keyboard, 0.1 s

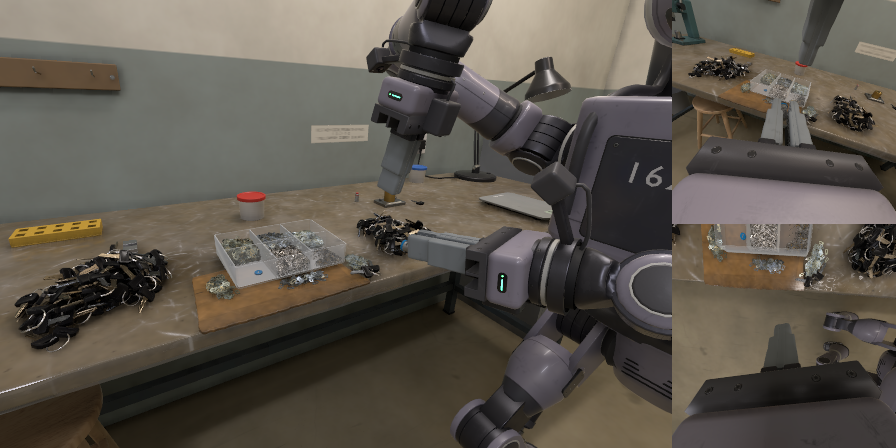R 76 102 431, -19 97 16, 70 2 71, 0. L 110 163 367, -70 13 70, 71 0 71, 11. Camera 303, 1 35 94, 100 -3 0

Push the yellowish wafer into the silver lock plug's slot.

R> a9 r3 w20 L> a11 f8 w13 x11
